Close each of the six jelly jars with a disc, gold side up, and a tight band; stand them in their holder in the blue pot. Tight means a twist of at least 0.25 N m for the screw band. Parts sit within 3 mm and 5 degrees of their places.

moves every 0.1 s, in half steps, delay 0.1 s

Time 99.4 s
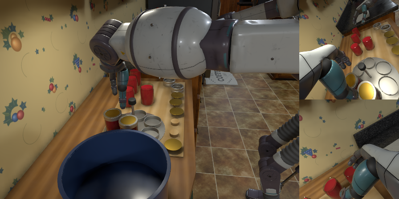C530 R492601525439559447434500575078t521509653i530607654m506607654e625569613 L474589412499600500534500406078t521492653i534393655m509393655e574525327

L578500472502430500500
L576518472502430500500
L576544472502432498500e587522466
L574570472502434500500e574520472
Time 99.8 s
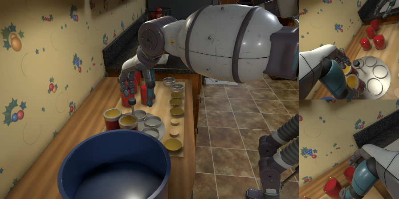C530 R492601525439559447434500576078t521509653i530607654m506607654e625570613 L490588405498600500575501433078t521492653i534393655m509393655e596528314

Re498504500 L569590473500438500500e560520480
L563592476500442500500
L561594478502444500500
L561600476500444500500
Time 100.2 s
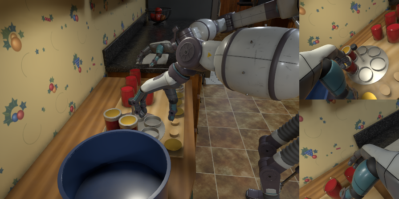C530 R492601525439559447434500576078t521509653i530607654m506607654e625570613 L504603400498600500596502472078t521492653i534393655m509393655e609532309

L552582478500452500500
L539562484500464500500
Re500500498 L524538492500478500500e496506501
hold
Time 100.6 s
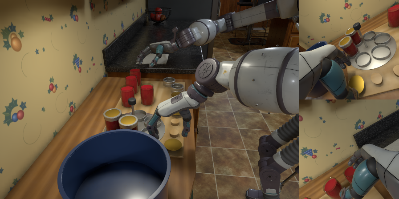C530 R492601525439559447434500576078t521509653i530607654m506607654e625570613 L515620395498600501600502505078t521492653i534393655m509393655e611532308

hold
hold
L502530500t500499500
L506554503t500496500i500504500m500504500
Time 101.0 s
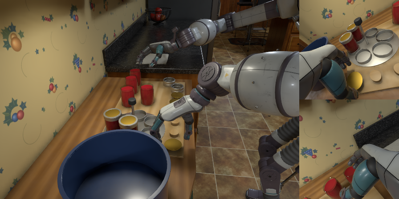C530 R492601525439559447435500576078t521509653i530607654m506607654e625570613 L516622395498600500600502509078t521492653i534393655m509393655e611532309

L506548501498502500500t500492500i500507500m500508500
L500518502500504500500t500490500i500510500m500510500
L500502500500502500500t500499500i500501500m500501500
L502498500500498500500t500500499i499500500m501500500
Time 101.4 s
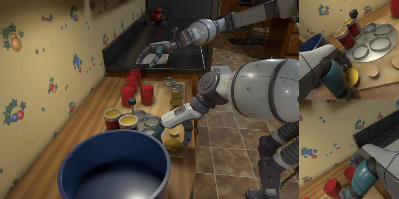C530 R491601525439559447435500576078t521509653i530607654m506607654e625570613 L517630395498600500600502508064t522484653i534400655m509400655e607532310

Lt500501500i500502500m500502500
L500500500500498500500t500496500i500505500m500505500
Lt500495500i500505500m500505500
Lt500495500i500503500
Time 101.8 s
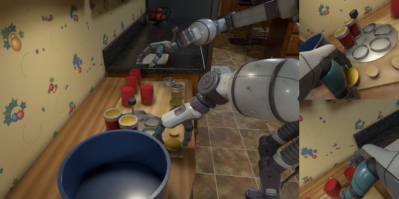C530 R492601525439559447434500576078t521509653i530607654m506607654e625570613 L517629395498600500600502509061t522484653i534403655m509403655e607532310

L500496500t500499500i500501500m500501500
L499472506500502500500
L495446515500504500500
L487430544500510500500
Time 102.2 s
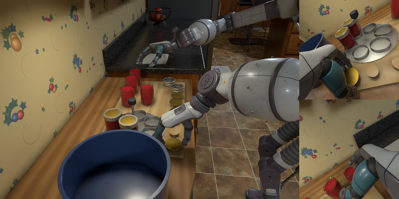C530 R492601525439559447434500576078t521509653i530607654m506607654e625570613 L517628396498600500600502509058t522483653i534404655m509404655e608532310

L478430573500518500500
L470434592500524500500
L468438596500524498500
L470440596500524498500
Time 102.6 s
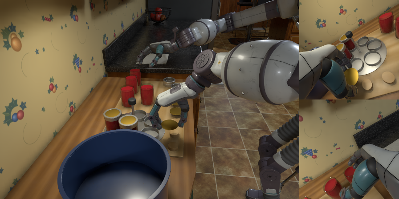C530 R492601525439559447435500576078t521509653i530607654m506607654e625570613 L513614408497600500600503498058t522483653i534404655m509404655e601531312

L472442597500524500500
L471450601500524500500
L468460606500526500500e411474550
L465476610500528500500e409472558
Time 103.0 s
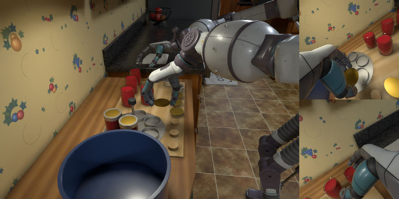C530 R492601525439559447435500576078t521509653i530607654m506607654e625570613 L508602428498600500598502481058t522483653i534404655m509404655e585528320

L463488609502528502500e412474564
L467506610502528500500e413482571
L467512610502528500500e417484573
L467518610502526500500e417488582
